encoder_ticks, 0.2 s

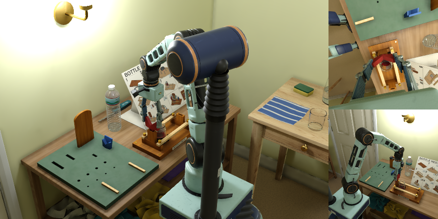R joints 33 19 9 110 -4 51 -112, 427 -190 943, 0 -1 -100, 100 0 0, 69. Torso joints 309. Base. Camera -569 975 1964, 53 -66 -53, -78 -62 0
2421,2259,2147,3303,2002,2634,771,69,309,0,0,2048

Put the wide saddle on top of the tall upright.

2420,2268,2146,3314,2000,2613,773,59,309,0,0,2048
